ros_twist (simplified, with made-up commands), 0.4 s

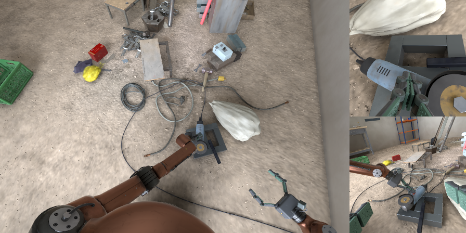R 546 -397 417, 56 79 -24, 83 -56 7, 138. L 782 -65 140, 52 -42 -74, -84 -44 -33, 0. Camera 381 18 1275, 40 13 -91, 30 -95 0

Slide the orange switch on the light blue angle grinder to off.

right_twist: {linear: {x: 0.000, y: 0.001, z: 0.000}, angular: {x: 0.00, y: 0.00, z: 0.00}}
right_gripper: {position: 0.138}
left_twist: {linear: {x: 0.017, y: 0.005, z: 0.002}, angular: {x: 0.00, y: 0.00, z: 0.00}}
left_gripper: {position: 0.000}
